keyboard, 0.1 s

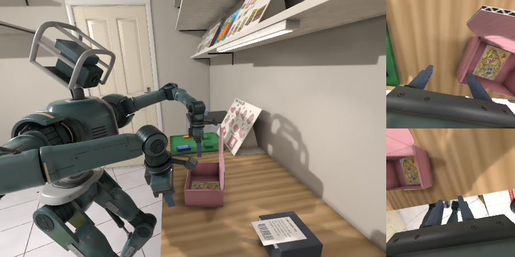R -81 358 481, 12 95 28, 5 27 -96, 35. L 10 385 859, 0 100 0, 1 0 -100, 81. Base. Camera 500, -1 30 95, 100 5 0

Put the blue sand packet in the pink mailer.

L> a8 f1 w28 q2
